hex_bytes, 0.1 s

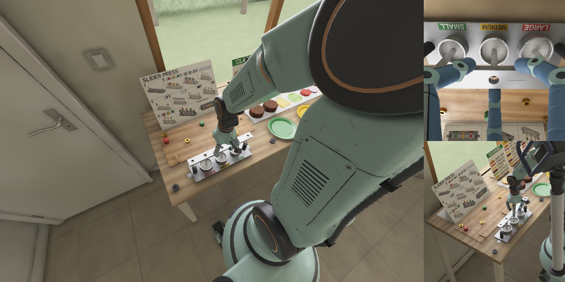R 48 536 341, -2 100 4, -100 -2 3, 49, tips 0 -35 147, 31 19 146, -22 13 148. Base. Head -30 55. Camera 670, 0 82 58, 100 0 0

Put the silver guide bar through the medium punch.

808803844800800800C35800800800800800800800800800800800800800800
